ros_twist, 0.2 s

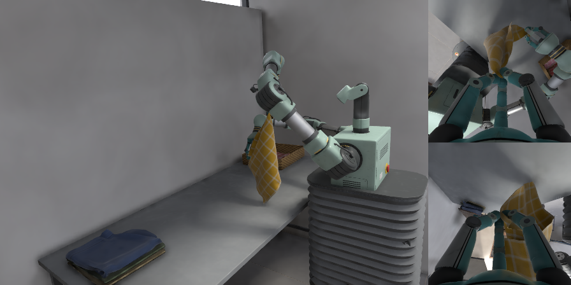R 593 1 994, -6 69 -72, -99 3 11, 0, tips 0 -7 148, 9 7 148, -5 1 148. L 406 83 1263, 16 -10 -98, 96 -20 18, 1, tips 0 9 149, -5 -7 144, -8 2 144. Base. Camera -322 1380 1492, 63 -74 -24, -77 -63 -8

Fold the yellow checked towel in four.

right_twist: {linear: {x: 0.019, y: 0.036, z: -0.009}, angular: {x: -0.04, y: -0.20, z: 0.18}}
right_gripper: {position: 0.057}
right_thumb: {thumb_x: 0.000, thumb_y: 0.000, thumb_z: 0.000}
right_index: {index_x: 0.000, index_y: 0.000, index_z: 0.000}
right_middle: {middle_x: 0.000, middle_y: 0.000, middle_z: 0.000}
left_twist: {linear: {x: -0.011, y: -0.010, z: 0.009}, angular: {x: 0.06, y: -0.05, z: -0.49}}
left_gripper: {position: 0.053}
left_thumb: {thumb_x: 0.000, thumb_y: 0.000, thumb_z: 0.000}
left_index: {index_x: 0.000, index_y: 0.000, index_z: 0.000}
left_middle: {middle_x: 0.000, middle_y: 0.000, middle_z: 0.000}
cmd_vel: {linear: {x: 0.000, y: 0.000}, angular: {z: 0.00}}
